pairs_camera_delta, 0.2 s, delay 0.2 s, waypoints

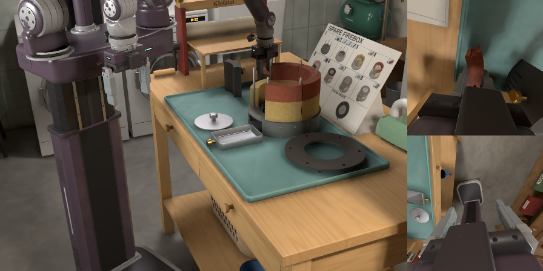R -189 -106 1326, 4 89 44, -72 33 -61, 94. L 245 -246 2091, 5 89 45, -92 21 -33, 31. Base. Camera 792, -4 -89 -45

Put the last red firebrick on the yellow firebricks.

R: position x=+0 y=+0 z=+0 rotation rx=+0.1 ry=+0.0 rz=-0.1 | L: position x=-2 y=-48 z=-26 rotation rx=+0.2 ry=+2.8 rz=+1.4 grip=-10 | base forward=+0 left=+0 turn_left=+0.0
